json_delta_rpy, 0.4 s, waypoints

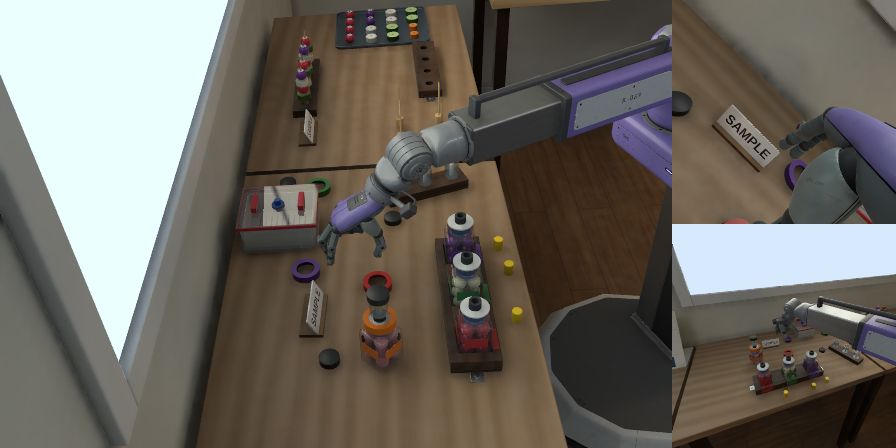R 809 39 115, 1 -1 -100, 96 -27 1, 74, tips 15 3 122, 24 92 122, 7 92 123, -8 31 78, -18 32 70. Base. Camera 1130 1054 1071, -21 -74 -64, -93 34 -9

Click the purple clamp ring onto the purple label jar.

{"arm": {"position": {"x": 67.0, "y": -105.0, "z": -63.8}, "rotation": {"roll": 0.8, "pitch": 0.6, "yaw": 9.1}, "thumb": {"thumb_x": 0.0, "thumb_y": -0.1, "thumb_z": 0.0}, "index": {"index_x": 0.0, "index_y": -0.4, "index_z": 0.1}, "middle": {"middle_x": 0.0, "middle_y": 0.2, "middle_z": 0.0}, "ring": {"ring_x": 0.0, "ring_y": -0.1, "ring_z": -0.5}, "little": {"little_x": 0.3, "little_y": 0.1, "little_z": -0.1}}}
